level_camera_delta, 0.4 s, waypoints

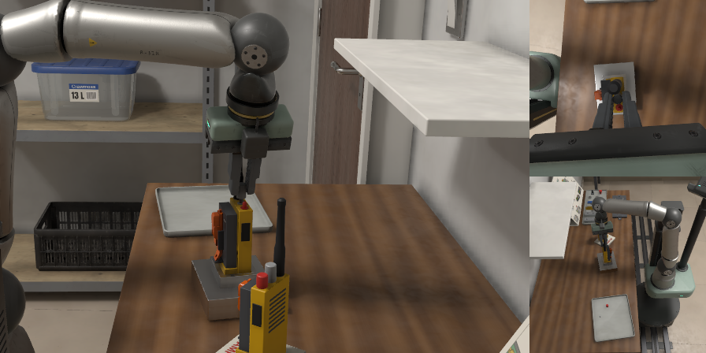R -22 346 1009, -8 95 32, 96 -1 27, 13. Base. Camera 527, 1 31 95, 100 -3 0

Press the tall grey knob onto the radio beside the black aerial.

R500512499500500500488 B500500500
